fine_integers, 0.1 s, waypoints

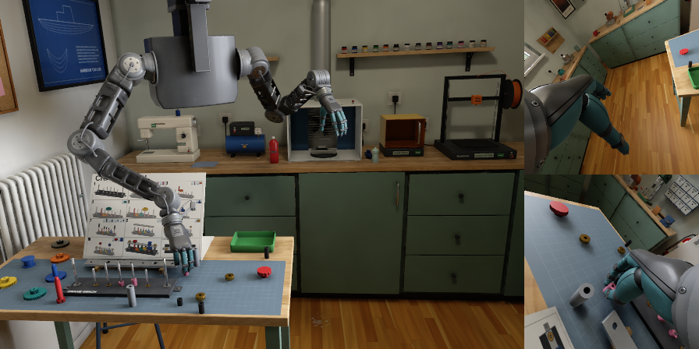R 492 -224 26, 0 -1 -100, 100 -1 0, 5, tips 16 38 123, 24 57 125, 6 58 125, -10 40 63. L 303 439 353, 0 0 -100, -100 0 0, 96, tips 15 12 123, 21 -106 124, 4 -106 125, -13 -107 122. Base. Camera 1680 -485 660, -88 40 -28, 42 90 -5
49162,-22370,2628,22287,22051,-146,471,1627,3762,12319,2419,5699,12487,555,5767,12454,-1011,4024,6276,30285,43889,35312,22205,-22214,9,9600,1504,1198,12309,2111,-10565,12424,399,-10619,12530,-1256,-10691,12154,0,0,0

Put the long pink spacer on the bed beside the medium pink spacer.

49173,-22372,3148,22285,22051,-143,0,1605,4952,11877,2266,5028,12250,542,5129,12172,-1012,4023,6160,30285,43885,35313,22204,-22214,9,9600,1504,1198,12309,2111,-10565,12424,399,-10619,12530,-1257,-10691,12154,24,50,-2
